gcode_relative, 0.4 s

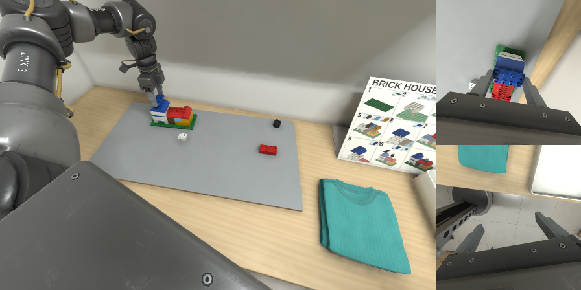R 313 -409 284, 0 0 -100, 61 -79 0, 110. L 519 581 130, 0 0 -100, 91 40 0, 63. Base. Head 32 51. Camera 115 40 606, 53 33 -78, 53 -85 0

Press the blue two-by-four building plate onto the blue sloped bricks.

T2 G91 G1 X0.5 Y0.2 Z-2.2 A0.0 B0.0 C0.0 S52.7
